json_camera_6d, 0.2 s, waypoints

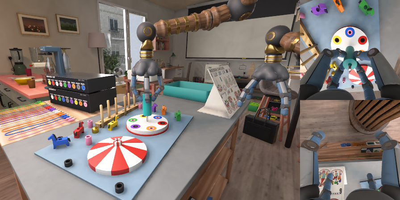R 518 13 714, 1 96 28, -100 1 -3, 195, tips 0 -110 179, 109 0 179, 0 109 179, -109 0 179. L -13 -9 733, 1 96 28, 100 -1 1, 34, tips 0 27 178, 28 -1 179, 1 -27 178, -27 1 178. Base. Camera 346, 0 -96 -28
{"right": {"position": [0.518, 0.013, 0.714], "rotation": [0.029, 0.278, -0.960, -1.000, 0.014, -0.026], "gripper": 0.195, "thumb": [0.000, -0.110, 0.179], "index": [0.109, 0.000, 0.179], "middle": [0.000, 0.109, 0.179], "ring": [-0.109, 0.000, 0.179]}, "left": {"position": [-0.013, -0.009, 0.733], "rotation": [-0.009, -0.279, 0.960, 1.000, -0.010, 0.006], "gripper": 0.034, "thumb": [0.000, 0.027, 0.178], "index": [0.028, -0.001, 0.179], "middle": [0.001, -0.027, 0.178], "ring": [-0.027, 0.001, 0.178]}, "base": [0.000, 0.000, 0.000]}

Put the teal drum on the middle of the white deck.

{"right": {"position": [0.518, 0.014, 0.714], "rotation": [0.029, 0.279, -0.960, -1.000, 0.014, -0.026], "gripper": 0.195, "thumb": [0.000, -0.110, 0.179], "index": [0.109, 0.000, 0.179], "middle": [0.000, 0.109, 0.179], "ring": [-0.109, 0.000, 0.179]}, "left": {"position": [-0.013, 0.019, 0.741], "rotation": [-0.009, -0.275, 0.962, 1.000, -0.006, 0.007], "gripper": 0.020, "thumb": [0.000, 0.015, 0.173], "index": [0.010, 0.003, 0.170], "middle": [-0.001, -0.011, 0.170], "ring": [-0.011, -0.001, 0.171]}, "base": [-0.001, 0.000, 0.000]}
